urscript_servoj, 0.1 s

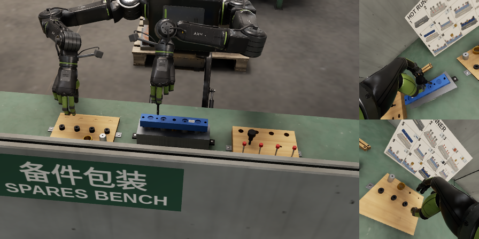R joints 66 70 -55 109 65 -74 36, 505 -350 928, 0 0 -100, 100 1 0, 50, tips 15 14 124, 24 79 125, 6 80 125, -10 40 66, -21 39 59. L joints 100 8 -81 89 65 -95 78, 509 -52 1007, -3 1 -100, -100 -1 3, 20, tips 15 -27 124, 24 -61 125, 6 -62 125, -10 -42 56, -22 -42 51. Torso joints 333. Base. Camera 1545 74 1869, -73 -3 -68, -8 100 4
servoj([1.1526, 1.2301, -0.9530, 1.9022, 1.1380, -1.2880, 0.6218]) # right
rq_move(121) # right
set_thumb([0.015, 0.014, 0.124]) # right
set_index([0.024, 0.079, 0.125]) # right
set_middle([0.006, 0.080, 0.125]) # right
set_ring([-0.010, 0.040, 0.066]) # right
set_little([-0.021, 0.039, 0.059]) # right
servoj([1.7502, 0.1425, -1.4164, 1.5534, 1.1312, -1.6571, 1.3647]) # left
rq_move(201) # left
set_thumb([0.015, -0.027, 0.124]) # left
set_index([0.024, -0.061, 0.125]) # left
set_middle([0.006, -0.062, 0.125]) # left
set_ring([-0.010, -0.042, 0.056]) # left
set_little([-0.022, -0.042, 0.051]) # left
set_torso([0.333])
set_base([0.000, 0.000, 0.0000])

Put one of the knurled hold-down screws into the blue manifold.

servoj([1.1524, 1.2293, -0.9534, 1.9035, 1.1371, -1.2881, 0.6236]) # right
rq_move(120) # right
set_index([0.024, 0.080, 0.125]) # right
set_little([-0.021, 0.040, 0.058]) # right
servoj([1.7545, 0.0195, -1.4247, 1.4419, 1.1150, -1.6489, 1.3790]) # left
rq_move(240) # left
set_thumb([0.016, -0.044, 0.119]) # left
set_index([0.023, -0.054, 0.123]) # left
set_middle([0.006, -0.054, 0.122]) # left
set_ring([-0.010, -0.042, 0.057]) # left
set_little([-0.021, -0.041, 0.051]) # left
set_base([0.000, 0.000, -0.0002])
